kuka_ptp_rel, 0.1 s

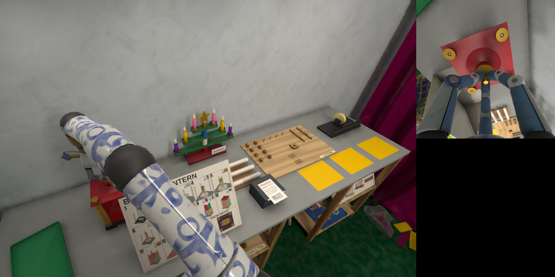R joints -26 55 -7 50 2 72 72, 644 235 248, 7 -4 -100, 64 -77 7, 8, tips 0 -12 145, 10 5 146, -11 6 146. Torso joints 580. Base. Camera 14 113 857, 68 -34 -65, -45 -89 0

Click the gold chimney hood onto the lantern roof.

PTP_REL {A1 0.00, A2 -0.15, A3 -0.01, A4 -0.18, A5 -0.01, A6 0.31, A7 -0.01}
GRIP(13.2)
SET_thumb({thumb_x 0.0, thumb_y -4.5, thumb_z 2.0})
SET_index({index_x 5.4, index_y 3.4, index_z 4.5})
SET_middle({middle_x -4.4, middle_y 2.4, middle_z 4.0})
